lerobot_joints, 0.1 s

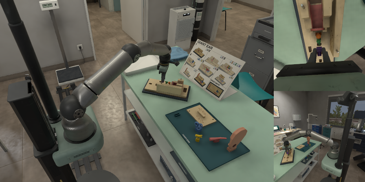R joints -16 62 13 55 -13 64 71, 681 254 99, 0 0 -100, -68 -73 0, 19. Torso joints 571. Base. Camera 48 -720 920, 31 71 -63, 91 -42 -2
{"j1.pos": -15.9, "j2.pos": 62.0, "j3.pos": 12.9, "j4.pos": 55.2, "j5.pos": -12.8, "j6.pos": 64.3, "j7.pos": 70.8, "grip.pos": 17, "t1.pos": 570.8, "forward.pos": 0.0, "left.pos": 0.0, "turn_left.pos": 0.0}

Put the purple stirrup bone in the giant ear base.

{"j1.pos": -15.9, "j2.pos": 63.8, "j3.pos": 12.6, "j4.pos": 55.7, "j5.pos": -12.6, "j6.pos": 61.5, "j7.pos": 71.1, "grip.pos": 0, "t1.pos": 570.9, "forward.pos": 0.0, "left.pos": 0.0, "turn_left.pos": 0.0}
